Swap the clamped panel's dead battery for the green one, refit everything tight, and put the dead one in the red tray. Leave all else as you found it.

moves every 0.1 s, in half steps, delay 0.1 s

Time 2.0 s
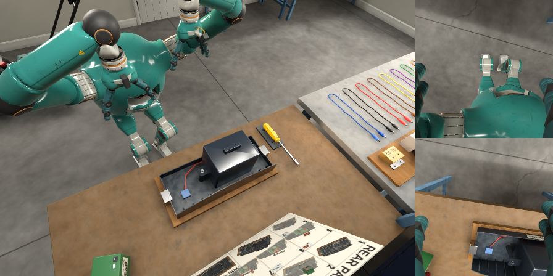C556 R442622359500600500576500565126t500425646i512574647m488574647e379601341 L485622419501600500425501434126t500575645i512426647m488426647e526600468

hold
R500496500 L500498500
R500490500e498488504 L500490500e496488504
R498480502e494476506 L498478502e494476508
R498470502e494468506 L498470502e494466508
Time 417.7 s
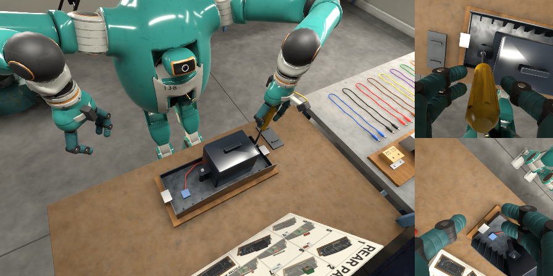C556 R432613320500600500530500595040t500471645i512528647m488528646e361563343 L547620349501600500436501423039t500528646i512473646m488472647e581569415

L500500502500386500500
L500500502500384502500
L502500502498384502500
L502500502500386500500
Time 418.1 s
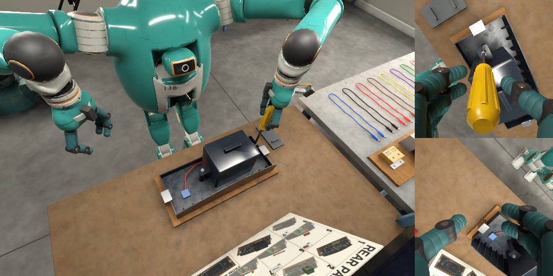C556 R432613320500600500530500595040t500471645i512528647m488528646e361563343 L547620350500600500518500402039t500528646i512473646m488472647e581566416

L500500502500384500500e494480504
L498498500500386500500
L498498502500384500500
L498502502500384500500
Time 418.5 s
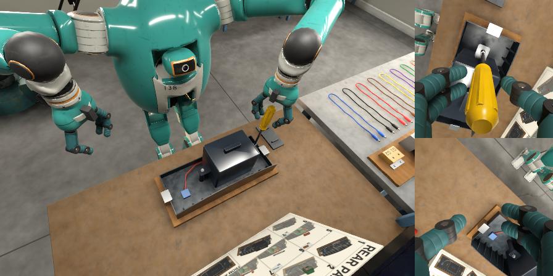C556 R432613320500600500530500595040t500471645i512528647m488528646e361563343 L547620350500600500587500450039t500528646i512473646m488472647e580562417

L500500502500394500500
L500498500498434500500
L500500500500476500500
hold
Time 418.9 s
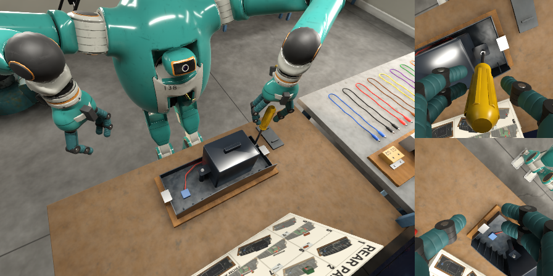C556 R432613320500600500530500595040t500471645i512528647m488528646e361563343 L547620350501600500600499510039t500528646i512473646m488472647e579561417

hold
L500500502498500500500t500496500i500503500m500504500
Lt500492498i500505499m500506498
Lt500497500i500503500m500504500
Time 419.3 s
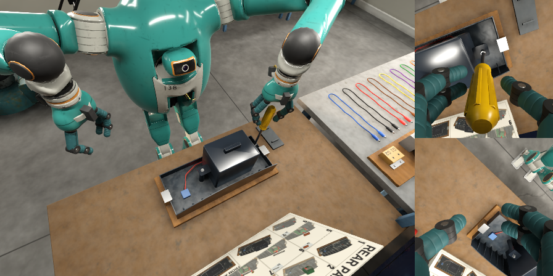C556 R432613320500600500530500595040t500471645i512528647m488528646e361563343 L547620351501600499599499511036t500527646i512474646m488474647e580561418

Lt500491500i500509500m500510500
Lt500497501i500509501m500509501
Lt500496500i500504500m500505500
Lt500496500i500504500m500504500
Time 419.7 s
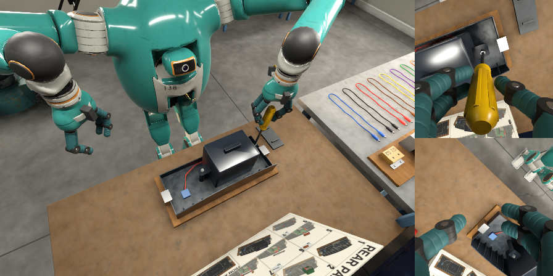C556 R432613320500600500530500595040t500471645i512528647m488528646e361563343 L547620351501600499599499511020t500520646i512483647m488483647e580561418

Lt500485494i500509496m500510496
Lt500474487i500518492m500520491
L500500500500506500500t500471484i500521490m500525488
L500500500500546500500t500475487i500516493m500523489e502500500
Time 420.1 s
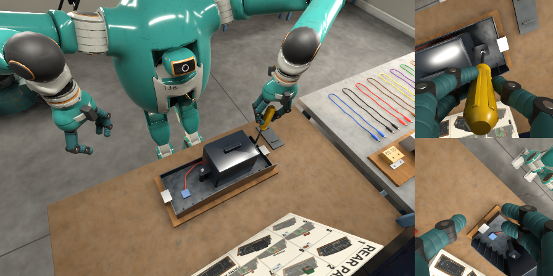C556 R432613320500600500530500595040t500471645i512528647m488528646e361563343 L547620351501600499600499510013t500516644i512487645m488483647e580561418

L502500500500592500500t500480491i500512496m500520492
L502500498500612500500t500482492i500510496m500518492
L500498498500614498500t500480491i500512496m500520492
L500500498500614498500t500478489i500514494m500522491
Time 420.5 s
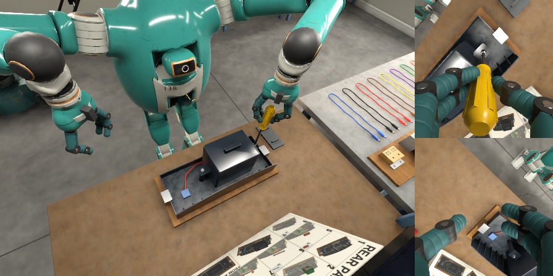C556 R432613320500600500530500595040t500471645i512528647m488528646e361563343 L547620350500600499584500446013t500516644i512487645m488483647e581564417

L498500498500616498500t500477488m500522490
L498500498500616498500t500478489m500522491e500510496
L500500498500616498500i500513495
L500500498500616500500
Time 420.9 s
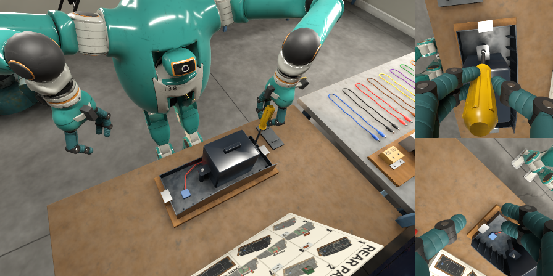C556 R432613320500600500530500595040t500471645i512528647m488528646e361563343 L547620350501600499524499403013t500516644i512488645m488483646e581566416

L498500498500614500500
L498500498500616498500t500479490i500512495m500521491
L496500498500616498500e502510496
L496500500500616500500
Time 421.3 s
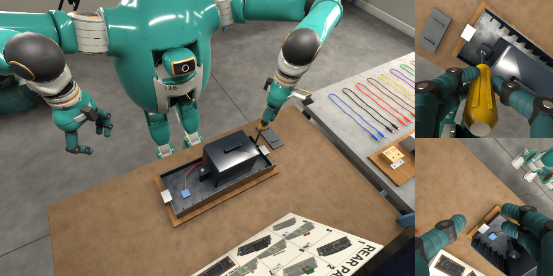C556 R432613320500600500530500595040t500471645i512528647m488528646e361563343 L547620350501600499432500426013t500516644i512488645m488483647e582570415

L498500500500616500500
L498500500500616500500
L498500502500614500500
L498500502500614500500e502508502
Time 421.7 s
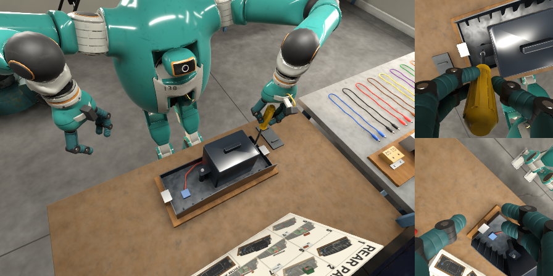C556 R432613320500600500530500595040t500471645i512528647m488528646e361563343 L546620350500600499400500504013t500516644i512488645m488483647e582573414

L498500502500616500500
L500500502500616500500
L500500502500616500500
L500500502500616500500t500480491
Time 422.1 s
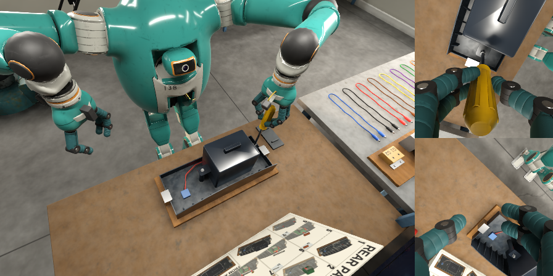C556 R432613320500600500530500595040t500471645i512528647m488528646e361563343 L546620350500600499439501579013t500516644i512488645m488483647e583576414

L500500502500616500500
L500500502500614500500e502506500
L500500502500608500500
L502500502500566500500
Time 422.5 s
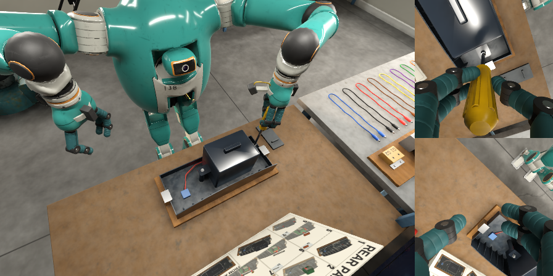C556 R432613320500600500530500595040t500471645i512528647m488528646e361563343 L546620351500600499521501598013t500516644i512488645m488483647e583578414

L500500500500522500500
L500500500500504500500t500483492i500509496m500519492
Lt500487495i500506498m500516494
hold
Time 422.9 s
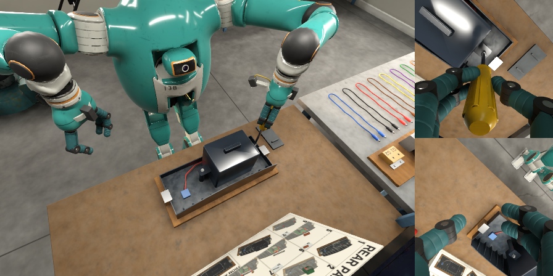C556 R432613320500600500530500595040t500471645i512528647m488528646e361563343 L546620351500600499540501592014t500516645i512487645m488483647e583578414

hold
L502500502
L504500502500500502500t500490496i500505498m500512496
L504500502t500496499i500502500m500504499
Lt500501500i500499500m500499500
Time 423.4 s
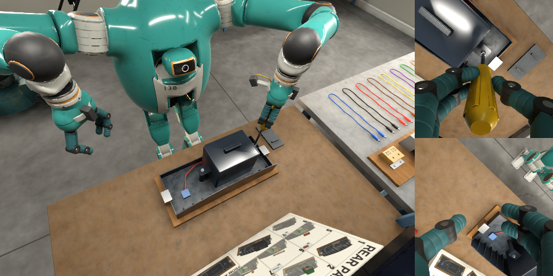C556 R432613320500600500530500595040t500471645i512528647m488528646e361563343 L547620351499600499540501592015t500517645i512487645m488483647e584578414

Lt500502500i500498500m500498500
Lt500503500i500496500m500497500
Lt500504500i500495500m500496500
Lt500510500i500489501m500491500
